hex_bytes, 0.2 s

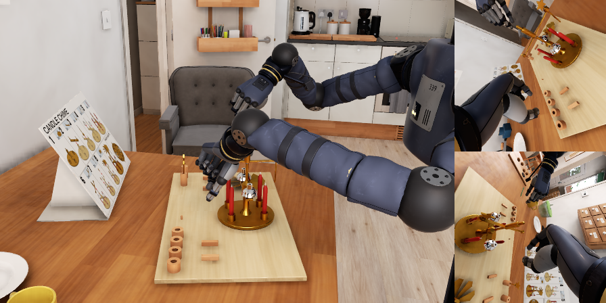R 43 340 1133, -45 88 13, -41 -7 -91, 8, tips 15 30 124, 15 63 126, 6 43 74, -10 40 66, -21 39 59. L -32 407 859, -43 90 3, 7 7 -100, 19, tips 15 -23 125, 15 -70 126, 7 -43 74, -10 -40 66, -21 -39 60. Base. Camera 592, 0 35 94, 100 -1 0

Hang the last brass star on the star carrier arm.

6D27C18D18D67DC982EB9800800800800800800800800800800800800800800800800800800800800800CE3800800800800800800800800800800800800800800800800800800
